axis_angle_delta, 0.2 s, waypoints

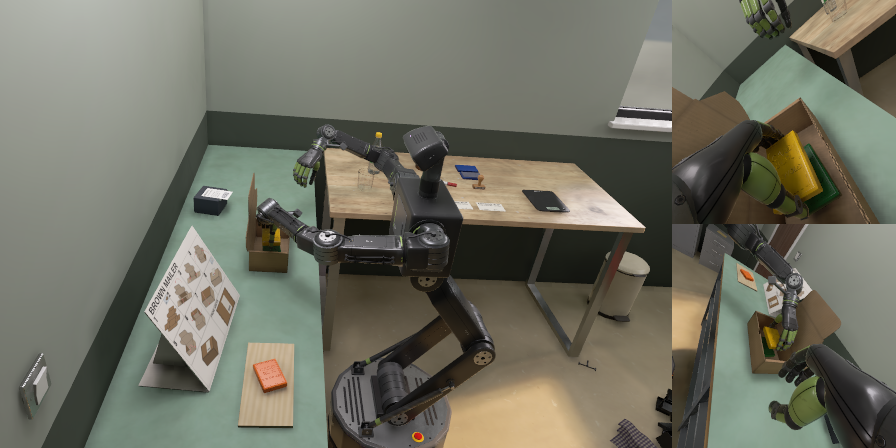R 404 -408 199, 11 14 -98, 56 81 18, 36, tips 15 21 124, 21 72 125, 4 72 125, -13 73 121, -28 75 110. L 540 -179 80, 1 -11 -99, -7 99 -11, 96, tips 15 10 124, 21 -102 125, 4 -101 125, -13 -102 122, -28 -98 106. Base. Camera 498 1510 1130, -10 -86 -50, -99 7 9

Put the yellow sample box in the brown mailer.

right position: 0.0 0.0 0.0; gripper: 3.6; thumb: 0.0 0.0 0.0; ring: 0.0 -0.1 0.0; little: 0.0 0.0 0.0
left position: 0.0 0.0 -2.8; rotation: -0.23 -0.96 -0.15 0.1; gripper: 8.1; thumb: 0.0 -1.6 0.3; index: 0.0 0.9 0.2; middle: 0.0 0.6 0.0; ring: 0.0 0.4 0.1; little: 0.0 0.0 0.0
base: 0.0 0.0 0.0
